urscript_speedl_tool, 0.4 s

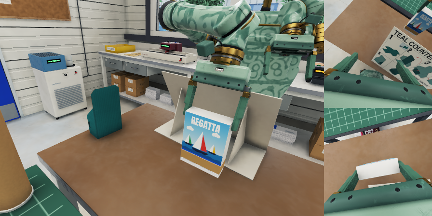R 116 187 353, -20 94 -28, -81 1 58, 105. L 408 124 556, -16 85 -50, -96 -1 30, 110. Base. Camera 429, 1 43 90, 100 -3 0

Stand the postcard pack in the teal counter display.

speedl(in_tool([0.030, 0.181, -0.144, 0.23, -0.01, -0.63]), a=5) # right
rq_move(36) # right
speedl(in_tool([0.000, 0.000, 0.000, 0.00, 0.00, 0.00]), a=5) # left
rq_move(0) # left
set_base([0.000, 0.000, 0.000])
